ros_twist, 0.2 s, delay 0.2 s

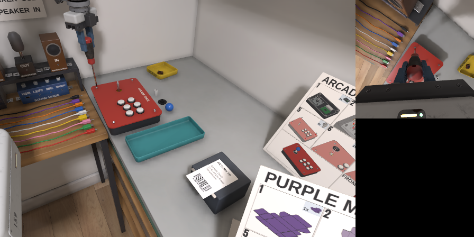R 426 495 228, 0 1 -100, 75 66 1, 31. Base. Camera 319 -346 554, 40 66 -63, 88 -48 6

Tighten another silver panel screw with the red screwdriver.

twist: {linear: {x: 0.005, y: -0.003, z: 0.003}, angular: {x: -0.01, y: -0.04, z: 2.17}}
gripper: {position: 0.022}
cmd_vel: {linear: {x: 0.000, y: 0.000}, angular: {z: 0.00}}
